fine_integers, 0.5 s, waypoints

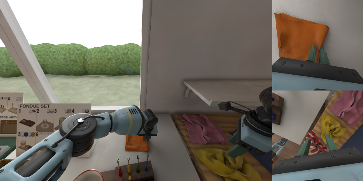R 379 -344 246, 10 0 -100, 71 -70 7, 50. L 561 -64 19, 12 2 -99, -1 -100 -2, 14. Base. Head 0 29. Camera 192 0 577, 88 0 -48, 0 -100 0
37858,-34387,24630,28560,11959,1385,5042,56135,-6363,1921,-31149,156,-1799,1378,0,0,0,1,4993

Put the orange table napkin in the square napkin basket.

37836,-34356,24653,28560,11960,1384,5042,56123,-6364,1910,-31148,144,-1797,678,13,-7,1,25,4999
